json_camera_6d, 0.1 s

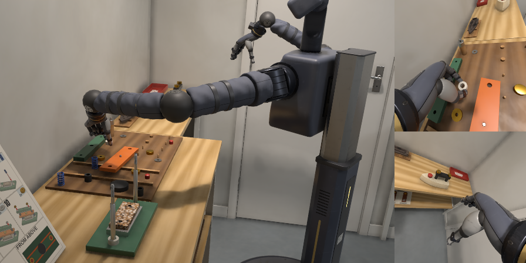R 219 -350 2044, -6 94 33, -77 -25 58, 96, tips 15 -12 123, 21 106 124, 4 106 125, -13 107 122, -28 104 102. L -323 32 1535, 22 86 45, 46 32 -83, 11, tips 16 -28 125, 15 -63 125, 7 -44 65, -10 -40 58, -21 -40 53. Base. Camera 621, 6 -94 -33
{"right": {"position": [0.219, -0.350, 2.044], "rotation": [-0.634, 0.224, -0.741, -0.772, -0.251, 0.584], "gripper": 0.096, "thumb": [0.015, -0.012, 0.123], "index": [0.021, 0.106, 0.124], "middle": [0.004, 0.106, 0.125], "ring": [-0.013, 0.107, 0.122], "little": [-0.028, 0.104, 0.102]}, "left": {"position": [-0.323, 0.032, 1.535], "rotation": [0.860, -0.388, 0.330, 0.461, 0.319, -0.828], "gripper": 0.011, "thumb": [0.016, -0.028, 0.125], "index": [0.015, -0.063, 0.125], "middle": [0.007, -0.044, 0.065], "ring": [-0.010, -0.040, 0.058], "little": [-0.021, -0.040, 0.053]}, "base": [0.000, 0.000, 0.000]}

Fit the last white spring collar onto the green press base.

{"right": {"position": [0.219, -0.350, 2.044], "rotation": [-0.634, 0.224, -0.741, -0.772, -0.252, 0.584], "gripper": 0.096, "thumb": [0.015, -0.012, 0.123], "index": [0.021, 0.106, 0.124], "middle": [0.004, 0.106, 0.125], "ring": [-0.013, 0.107, 0.122], "little": [-0.028, 0.104, 0.102]}, "left": {"position": [-0.305, 0.020, 1.486], "rotation": [0.834, -0.412, 0.367, 0.508, 0.314, -0.802], "gripper": 0.000, "thumb": [0.016, -0.035, 0.123], "index": [0.016, -0.057, 0.124], "middle": [0.007, -0.044, 0.067], "ring": [-0.010, -0.042, 0.059], "little": [-0.021, -0.040, 0.053]}, "base": [0.000, 0.000, 0.000]}
